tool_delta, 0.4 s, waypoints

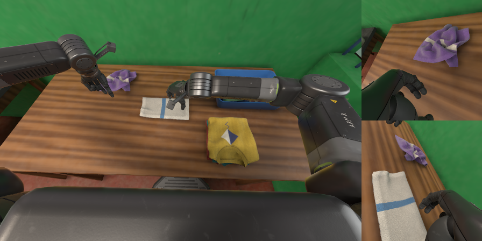R -18 468 373, 0 99 10, -63 -8 77, 69, tips 15 5 124, 24 89 125, 6 89 125, -10 40 66, -21 39 59. L -323 430 396, 17 97 -15, 72 -23 -65, 37, tips 15 -21 125, 23 -73 125, 6 -73 125, -10 -40 66, -21 -39 59. Base. Camera 567, 0 87 50, 100 0 0

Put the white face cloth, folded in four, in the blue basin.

R521532514504506448501t500500500i500500500m500500500r500500500l500500500 L476436484513493554501t500500499i500499500m500500499r500500500l500500500
